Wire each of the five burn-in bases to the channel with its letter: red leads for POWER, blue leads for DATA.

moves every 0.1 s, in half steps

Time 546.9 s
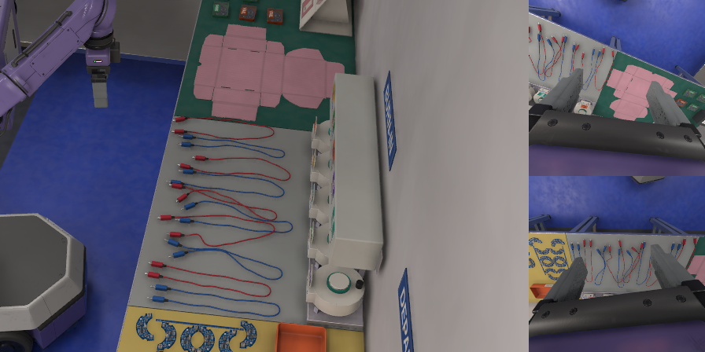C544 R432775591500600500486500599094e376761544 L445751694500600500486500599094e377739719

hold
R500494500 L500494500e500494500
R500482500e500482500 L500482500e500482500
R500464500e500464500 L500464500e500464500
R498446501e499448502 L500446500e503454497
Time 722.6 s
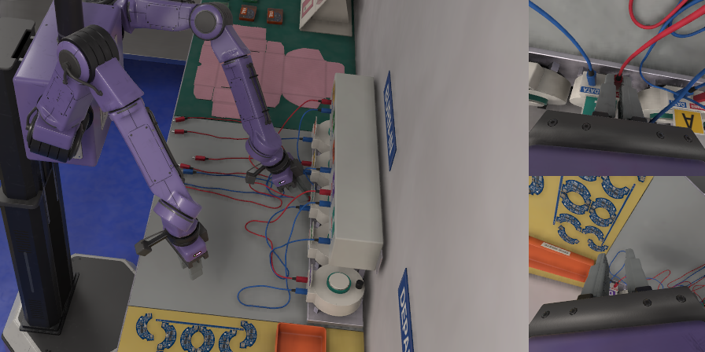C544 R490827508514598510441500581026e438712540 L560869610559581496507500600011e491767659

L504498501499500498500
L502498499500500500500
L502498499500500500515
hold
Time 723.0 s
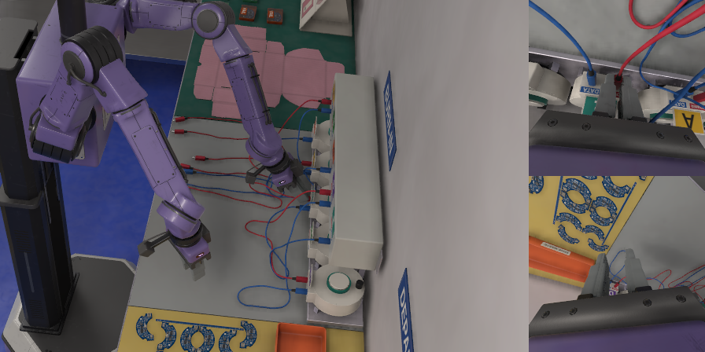C544 R491827508514599510441500581026e439712539 L561869610558581496507500600021e491766659

L500500500
hold
hold
hold
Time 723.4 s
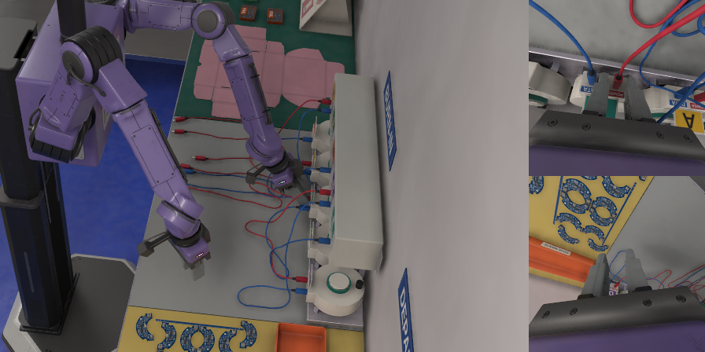C544 R491827508514599510441500581026e438712540 L561869609559581496507500600026e491766659

L500492500
L498480501
L486456502
L471438502
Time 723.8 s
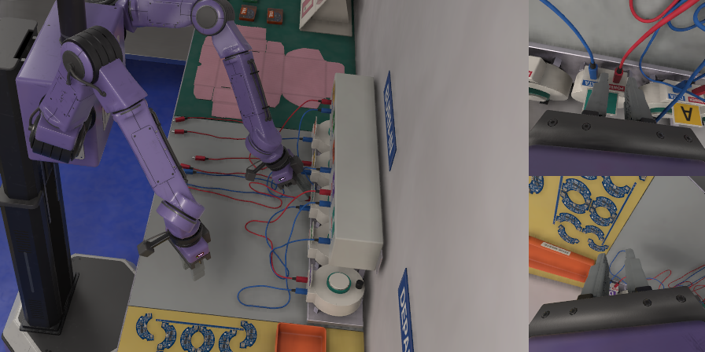C544 R491827508514599510441500581026e438712540 L560865610559581496507500600026e491763660

L445436506501500504500
L423450506500502508497
L401476511502508520500
L386498515503512532493
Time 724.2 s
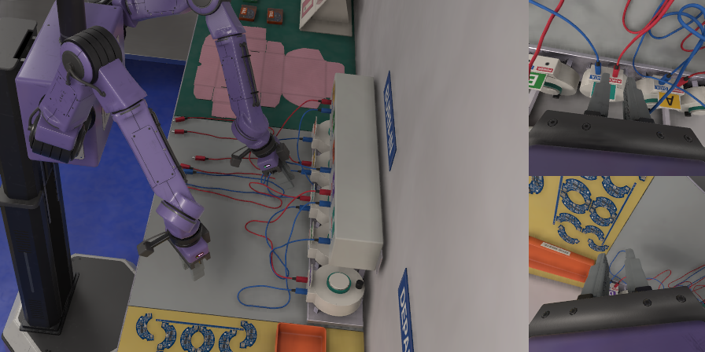C544 R491827508514599510441500581026e438712539 L547857611554584495510500600018e488751663

L370514520508518548500
L359520523509520558500
L361520525513522563500
L377520522513522563500
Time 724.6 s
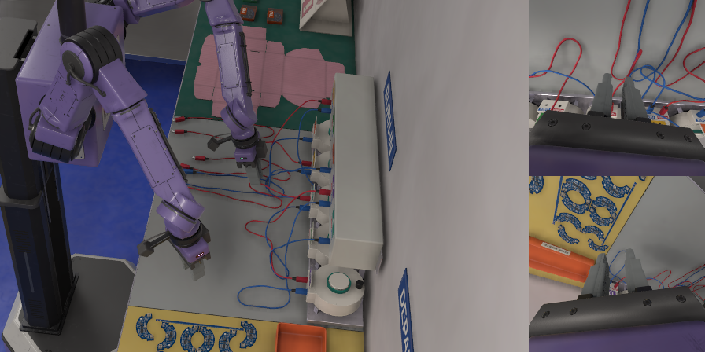C544 R491827508514599510441500581026e438712539 L527860614529596495519499598018e488748672

L408524515512520553500
L440528508509516543500
L470530503506510527500
L486526502
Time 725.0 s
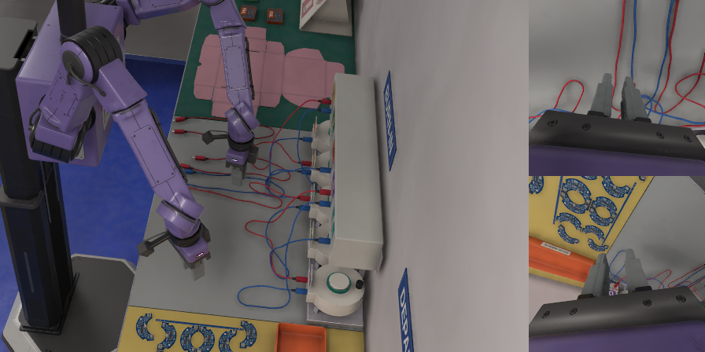C544 R491827508514599510441500581026e438712540 L515864616501600500529500596018e491754676

L496516501
hold
hold
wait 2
L496504501
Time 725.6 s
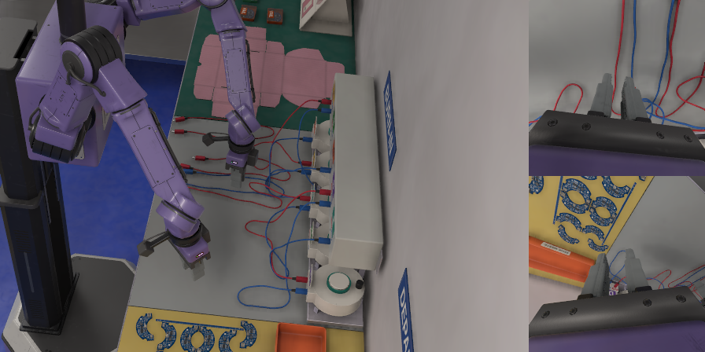C544 R491827508514599510441500581026e438712540 L514866616500600500529500596018e491756676

L492508502
L481522506500498500500
L471536509500494500500
L463554509501494502500e506518484
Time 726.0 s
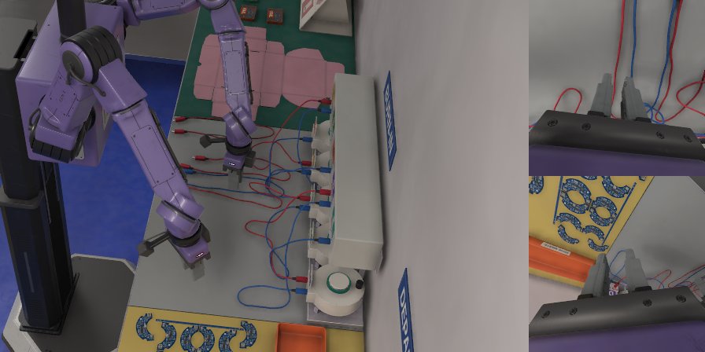C544 R491827508514599510441500581026e438712540 L512869617500600500528500596018e492757676

L465564508500494500500
L475564506500496500500
L483558505
L492540502
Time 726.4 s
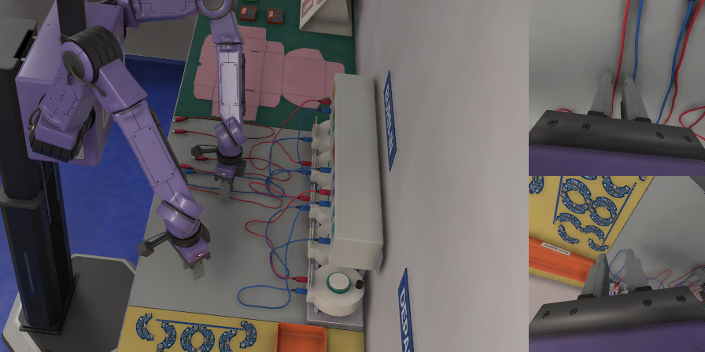C544 R491827508514599510441500581026e439712539 L507879618500600500526500597018e493762672

L496524501
L500510500
L500502500500500500482
hold
